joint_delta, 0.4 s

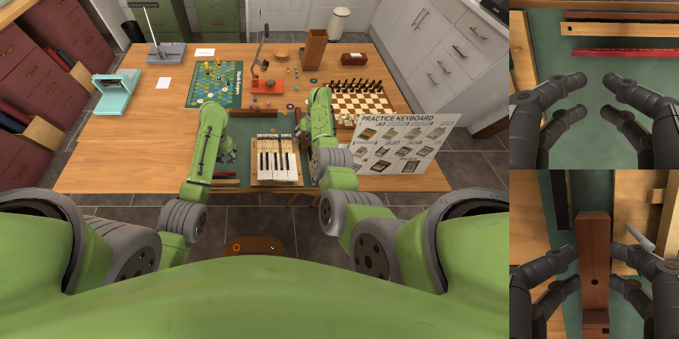R joints 6 35 22 35 143 113 47, 641 -256 848, -1 0 -100, 0 100 0, 23, tips 18 -20 146, 18 20 146, -18 20 146, -18 -20 146. L joints -11 -24 83 49 53 -139 -27, 475 126 929, 1 1 -100, 1 100 1, 14, tips 19 15 147, 18 -15 147, -18 -15 146, -18 15 146. Torso joints 740. Base. Head 0 63. Camera 97 -1 1566, 45 0 -89, 0 -100 0

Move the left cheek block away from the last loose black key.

R500497496505506489506486t500506498i500491497m500490497r500509497 L500501500500500500500499t500500500i500500500m500500500r500500500 B500500500 E500499
